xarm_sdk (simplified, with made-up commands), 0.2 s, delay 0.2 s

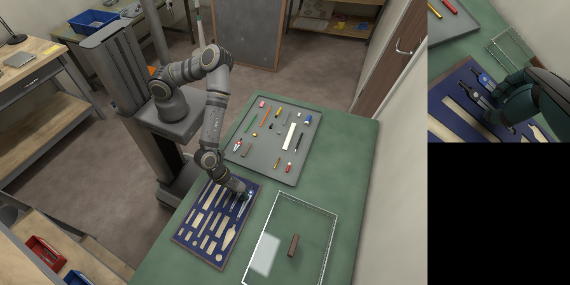R 468 -187 33, 0 2 -100, 100 -1 0, 22, tips 13 22 105, 18 56 105, 4 56 105. Base. Camera 628 -493 799, -37 49 -79, 87 49 -11
arm.set_servo_cartesian([467.9, -186.8, 33.2, -179.9, -0.9, 89.5])
arm.set_gripper_position(232)
arm.move_thumb(12.7, 21.8, 104.6)
arm.move_index(18.2, 56.4, 105.1)
arm.move_middle(3.5, 56.4, 105.0)
base.move(0.0, 0.0, 0.0)

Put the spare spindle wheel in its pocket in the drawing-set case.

arm.set_servo_cartesian([445.7, -134.1, 57.9, -179.9, -0.2, 89.5])
arm.set_gripper_position(238)
arm.move_thumb(12.8, 21.5, 104.6)
arm.move_index(18.1, 56.5, 105.1)
arm.move_middle(3.5, 56.4, 104.9)
base.move(0.1, -0.1, 0.0)
